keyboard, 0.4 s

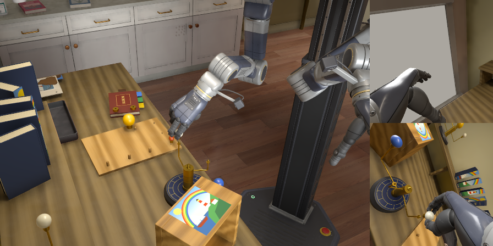R -10 671 901, -32 91 25, -62 0 -79, 18, tips 15 31 124, 23 64 125, 6 64 125, -10 43 56, -22 42 51. L 318 458 496, -34 85 -40, -28 31 91, 96, tips 15 12 123, 21 -106 124, 4 -106 125, -13 -107 122, -28 -104 102. Base. Camera 847, 0 58 82, 100 -1 0

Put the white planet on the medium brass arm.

R> f1 x15
